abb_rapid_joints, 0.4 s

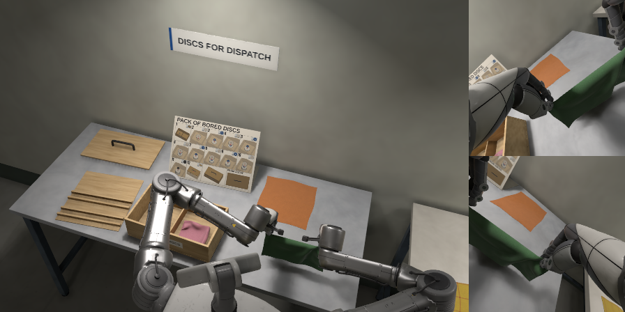R joints 76 74 -85 137 44 -69 89, 574 -214 171, 0 0 -100, 100 6 0, 0, tips 17 44 135, 22 58 137, 6 55 136, -11 52 132. L joints 84 41 -84 127 47 -86 103, 574 -6 172, 0 0 -100, -100 8 0, 0, tips 18 -49 132, 24 -62 136, 6 -57 134, -11 -55 132. Torso joints 693. Base. Camera -464 -180 1539, 70 22 -68, 32 -95 2
T_ROB_R: MoveAbsJ [75.7,74.0,-85.2,136.9,43.8,-69.0,88.6], vmax, fine, tool0;
T_ROB_R: g_MoveTo 0.0;
T_ROB_R: Set_thumb [17.3,43.6,134.9];
T_ROB_R: Set_index [21.7,57.7,136.6];
T_ROB_R: Set_middle [6.2,55.0,135.7];
T_ROB_R: Set_ring [-11.0,51.6,131.5];
T_ROB_L: MoveAbsJ [83.9,40.7,-83.9,126.5,46.9,-86.3,102.8], vmax, fine, tool0;
T_ROB_L: g_MoveTo 0.0;
T_ROB_L: Set_thumb [18.5,-49.0,131.9];
T_ROB_L: Set_index [24.3,-62.3,135.7];
T_ROB_L: Set_middle [5.9,-57.3,134.1];
T_ROB_L: Set_ring [-11.2,-54.9,131.5];
Set_torso [693.5];
Set_base [0.0,0.0,0.0];

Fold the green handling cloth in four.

T_ROB_R: MoveAbsJ [78.3,64.6,-85.2,137.0,44.0,-76.3,94.8], vmax, fine, tool0;
T_ROB_R: Set_thumb [20.7,74.0,120.4];
T_ROB_R: Set_index [20.9,37.3,128.2];
T_ROB_R: Set_middle [5.7,45.3,130.8];
T_ROB_R: Set_ring [-11.0,51.8,131.6];
T_ROB_L: MoveAbsJ [81.8,50.4,-84.5,132.3,45.7,-82.9,100.0], vmax, fine, tool0;
T_ROB_L: Set_thumb [20.5,-69.1,121.8];
T_ROB_L: Set_index [22.5,-45.6,129.1];
T_ROB_L: Set_middle [6.2,-52.6,132.0];
T_ROB_L: Set_ring [-11.2,-55.8,131.5];
Set_torso [692.0];
Set_base [0.1,-0.1,0.0];
